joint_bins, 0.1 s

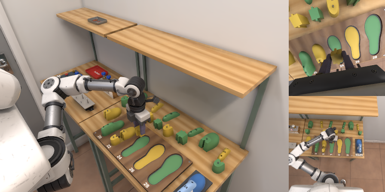R joints -67 105 72 124 -112 -95 -55, 612 12 110, 1 0 -100, -9 -100 0, 34. Torso joints 520. Base. Camera 228 -512 765, 51 63 -59, 75 -66 -6

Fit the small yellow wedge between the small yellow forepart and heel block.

112 124 127 135 129 127 138 66 129 128 128 128
